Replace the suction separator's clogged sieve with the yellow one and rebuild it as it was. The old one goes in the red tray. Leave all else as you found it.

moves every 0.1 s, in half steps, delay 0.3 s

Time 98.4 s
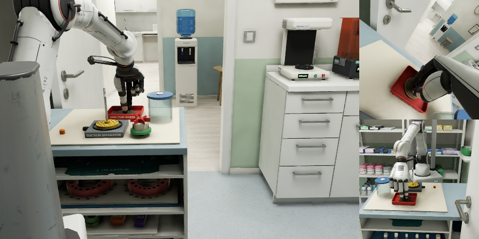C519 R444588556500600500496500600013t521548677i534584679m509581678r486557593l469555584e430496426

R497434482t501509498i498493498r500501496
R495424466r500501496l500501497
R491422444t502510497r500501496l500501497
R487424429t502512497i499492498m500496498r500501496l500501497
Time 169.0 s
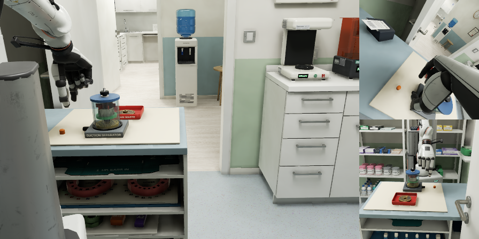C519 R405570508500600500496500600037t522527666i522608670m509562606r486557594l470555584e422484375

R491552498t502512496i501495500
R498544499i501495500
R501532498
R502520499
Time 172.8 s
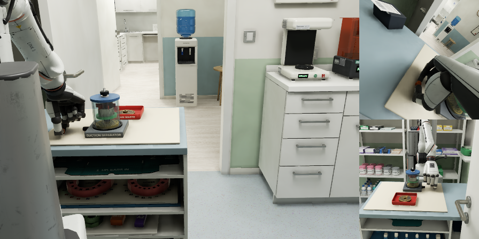C519 R397598507500600500496500600002t525550653i526583656m509562595r486558585l470557577e421484385

R502412499m500501497r500502497l500501498
R509404502
R526414503
R551426505m500501499r499502499
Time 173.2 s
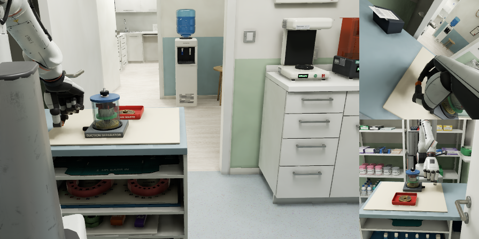C519 R398588507500600500496500600002t525550654i526583656m509562591r486558581l469559573e421484382

R577438508
R592442510
R596448511
R586454510
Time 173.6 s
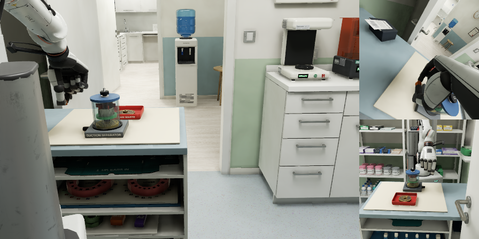C519 R405570507500600500496500600002t525550654i526583656m509563589r486560580l469559573e422484375

R571464508
R559474505
R553486504
R543496505
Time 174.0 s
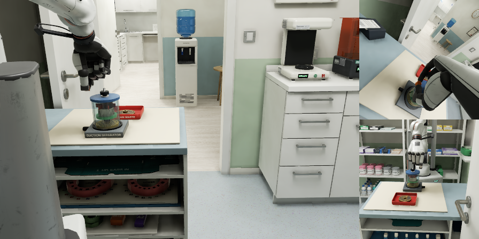C519 R425559510499600500496500600003t525550654i526583656m509564589r485561579l469559573e421484375

R530502502
R519504501
hold
hold
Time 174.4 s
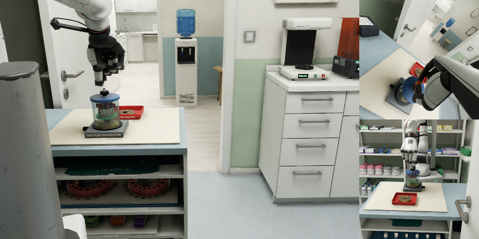C519 R435557511499600500496500600003t525550654i526583656m509564589r485561579l469559573e421484378

hold
hold
hold
hold
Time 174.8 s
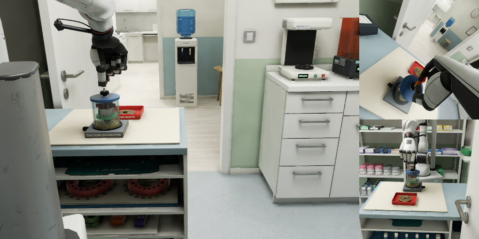C519 R437557511500600500496500600003t525550654i526583656m509564589r485561579l469559573e421484378

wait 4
R502502499
R502504499
R501506498
R499508498
R500508500
R500508500
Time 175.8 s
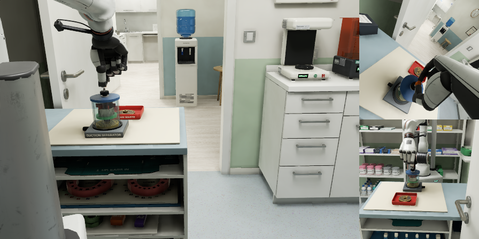C519 R437558511500600500496500600003t525550654i526583656m509564589r485561579l469559573e421484378

R499510498
R499510498
R499508498
R499508498
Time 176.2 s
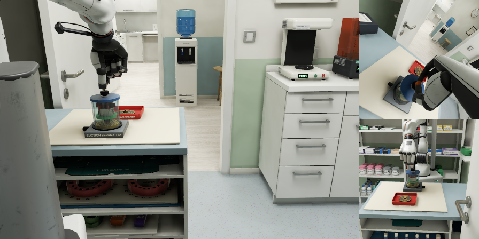C519 R437560511500600500496500600003t525550654i526583656m509564589r485561579l469559573e421484379

hold
R500500500500500500500
hold
hold
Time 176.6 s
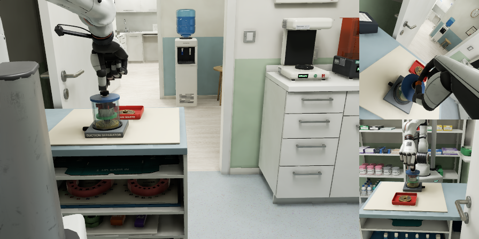C519 R437561511500600500496500600002t525550653i526583656m509564589r485561579l469559573e421484379

hold
hold
hold
hold
